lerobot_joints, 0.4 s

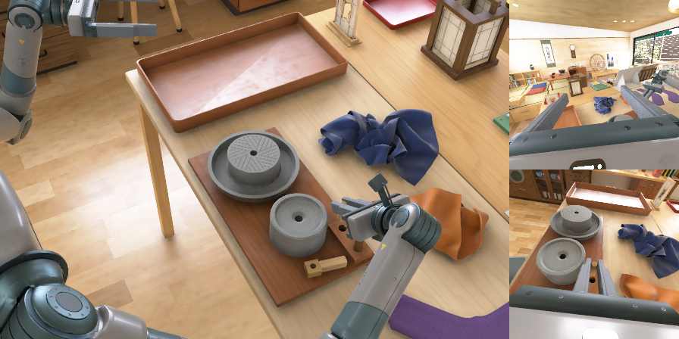R joints 46 31 -20 84 -94 90 -51, 703 -193 101, 15 76 -63, 98 -19 -1, 16. L joints 27 39 20 137 -108 72 9, 572 302 376, 83 -56 -7, -55 -83 6, 128. Torso joints 626. Camera 61 -702 1115, 41 52 -75, 79 -62 0
{"right_j1.pos": 46.2, "right_j2.pos": 31.2, "right_j3.pos": -20.4, "right_j4.pos": 83.5, "right_j5.pos": -94.1, "right_j6.pos": 89.8, "right_j7.pos": -51.3, "right_grip.pos": 12, "left_j1.pos": 26.8, "left_j2.pos": 39.3, "left_j3.pos": 20.0, "left_j4.pos": 136.8, "left_j5.pos": -108.1, "left_j6.pos": 72.5, "left_j7.pos": 8.6, "left_grip.pos": 100, "t1.pos": 626.2}

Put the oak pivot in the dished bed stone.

{"right_j1.pos": 49.5, "right_j2.pos": 27.3, "right_j3.pos": -22.5, "right_j4.pos": 96.9, "right_j5.pos": -100.7, "right_j6.pos": 88.2, "right_j7.pos": -30.0, "right_grip.pos": 0, "left_j1.pos": 26.7, "left_j2.pos": 39.3, "left_j3.pos": 20.0, "left_j4.pos": 136.8, "left_j5.pos": -108.1, "left_j6.pos": 72.4, "left_j7.pos": 8.5, "left_grip.pos": 100, "t1.pos": 626.6}
